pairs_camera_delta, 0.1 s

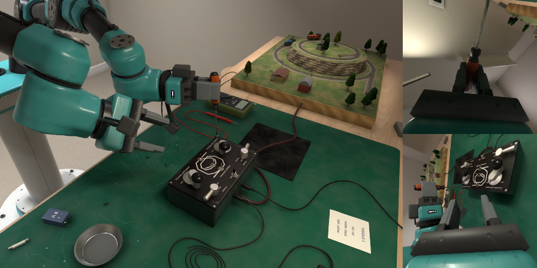R -86 2 523, 79 25 56, -16 97 -20, 44. L 30 -101 606, 99 7 -8, 10 -48 87, 17. Camera 465, 4 -80 -60

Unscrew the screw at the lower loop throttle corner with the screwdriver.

R: position x=+0 y=+0 z=+0 rotation rx=+0.0 ry=+0.1 rz=-0.1 | L: position x=+1 y=-4 z=-3 rotation rx=+0.8 ry=+5.8 rz=+3.4 grip=-17
